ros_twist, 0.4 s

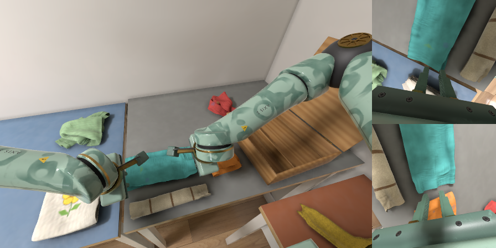R 419 -121 62, 37 1 -93, 93 5 37, 24. L 407 116 61, 37 0 -93, -93 -9 -37, 24. Base. Head -14 46. Camera 175 -20 503, 68 -17 -72, -25 -97 0

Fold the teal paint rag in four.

right_twist: {linear: {x: 0.084, y: -0.091, z: 0.110}, angular: {x: 0.00, y: 0.15, z: -0.02}}
right_gripper: {position: 0.027}
left_twist: {linear: {x: 0.032, y: -0.084, z: 0.054}, angular: {x: -0.14, y: 0.20, z: 0.57}}
left_gripper: {position: 0.027}
cmd_vel: {linear: {x: 0.000, y: 0.000}, angular: {z: 0.000}}
head: {pan: 0.00, tilt: 0.00}
